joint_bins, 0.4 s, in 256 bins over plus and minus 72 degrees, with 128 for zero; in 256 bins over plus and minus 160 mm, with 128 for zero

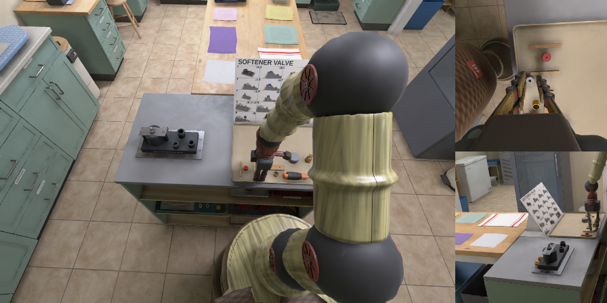R joints 14 -5 46 118 1 21 -83, 367 -82 31, -1 1 -100, 93 -36 -1, 25. Torso joints 266. Camera 39 169 862, 49 -17 -86, -32 -95 0

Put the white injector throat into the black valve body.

128 128 128 128 128 128 128 24 128
